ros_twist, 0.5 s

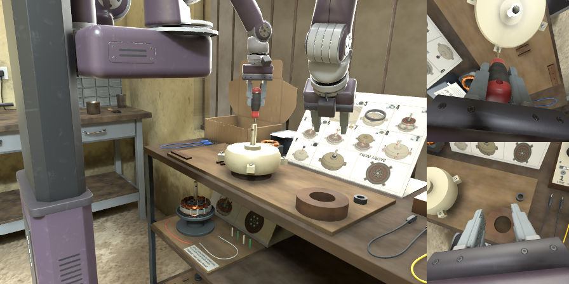R 388 -293 221, 58 28 -76, 45 -89 2, 46. L 491 61 230, 0 0 -100, -79 61 0, 32. Base. Camera -242 -705 352, 57 78 -24, 81 -59 1

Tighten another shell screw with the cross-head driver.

right_twist: {linear: {x: 0.000, y: 0.000, z: 0.000}, angular: {x: 0.00, y: 0.00, z: 0.00}}
right_gripper: {position: 0.046}
left_twist: {linear: {x: -0.001, y: 0.007, z: 0.000}, angular: {x: 0.00, y: 0.00, z: -2.20}}
left_gripper: {position: 0.022}
cmd_vel: {linear: {x: 0.000, y: 0.000}, angular: {z: 0.000}}
